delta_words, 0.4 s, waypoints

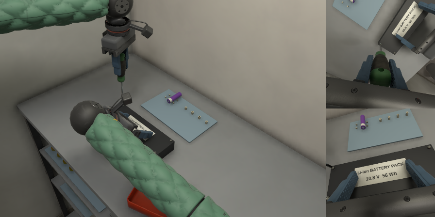R -60 642 634, 53 65 54, 72 0 -70, 100. L -111 501 742, 0 100 0, -41 0 -91, 32. Base. Camera 698, 2 67 74, 100 -4 0

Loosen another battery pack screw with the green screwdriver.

R down 5 tipaway 0 L left 3 down 4 near 3 cw 49 close 31 B500500500
